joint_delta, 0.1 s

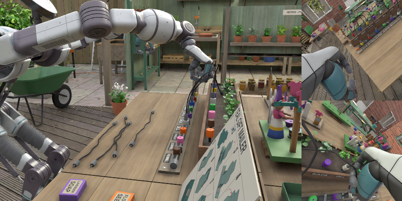R joints 145 2 -117 60 80 -86 79, 948 25 188, -12 -23 -97, 88 -47 1, 0, tips 24 49 133, 29 63 135, 9 54 83. L joints 148 101 -93 117 91 -73 7, 565 556 236, -1 0 -100, -98 18 1, 10, tips 24 -37 133, 26 -80 135, 8 -54 93. Torso joints 288. Base. Camera 1030 -1326 499, -21 94 -28, 98 22 -1

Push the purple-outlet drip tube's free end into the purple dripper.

R520508517507505477488500t501508496i501493496m500500497 L500500500500500500500499t500500500i500500500m500500500 B500500500
